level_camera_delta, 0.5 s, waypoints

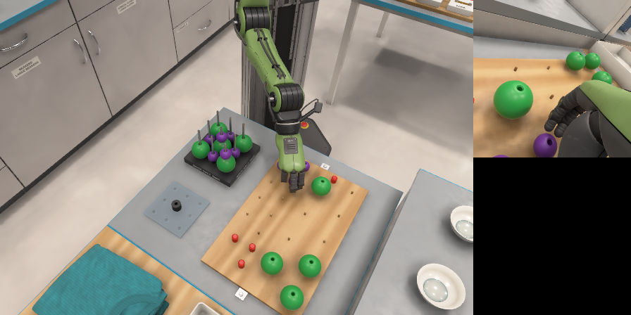R 149 817 572, 5 100 0, 5 0 -100, 38, tips 15 21 124, 23 73 125, 7 74 125, -10 40 66. Base. Camera 843, 0 79 62, 100 0 0

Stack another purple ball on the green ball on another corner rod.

R500507499500500500473t502515498i500491499m499492499r500500498 B500500500
